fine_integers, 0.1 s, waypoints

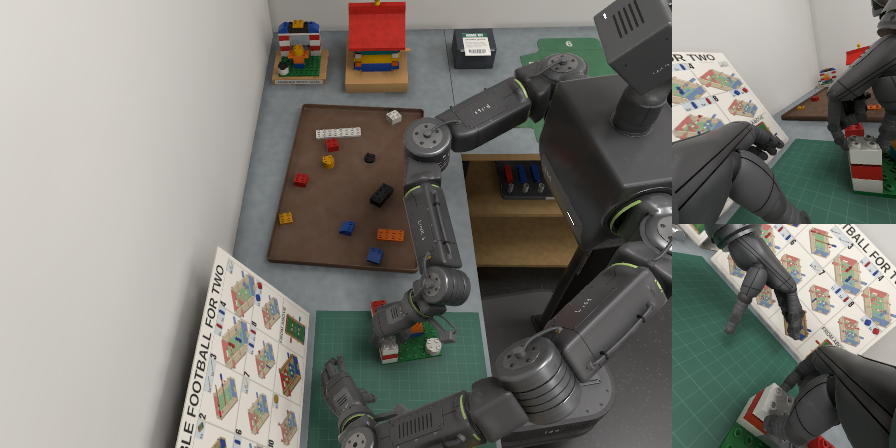R 498 167 68, 1 1 -100, 100 -2 1, 16, tips 12 19 104, 12 57 105, 6 38 52, -9 36 47, -18 35 43. L 577 229 66, -28 -51 -81, -56 78 -30, 81, tips 13 10 103, 18 -89 104, 3 -90 105, -11 -90 102, -24 -88 86. Base. Camera 626 634 1093, -5 -61 -79, -99 14 -5
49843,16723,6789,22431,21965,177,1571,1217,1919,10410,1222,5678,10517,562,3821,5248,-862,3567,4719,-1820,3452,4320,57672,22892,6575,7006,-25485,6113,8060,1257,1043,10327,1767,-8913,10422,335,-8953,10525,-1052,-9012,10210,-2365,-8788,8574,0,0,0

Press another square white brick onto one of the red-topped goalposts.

49861,16656,5428,22430,21974,148,38,1615,4930,9223,1838,2757,9237,564,3823,5240,-797,3424,4758,-1785,3452,4310,57674,22825,6607,7074,-25492,6032,8060,1267,1035,10330,1773,-8903,10425,334,-8953,10525,-1053,-9012,10210,-2365,-8788,8574,45,-85,7
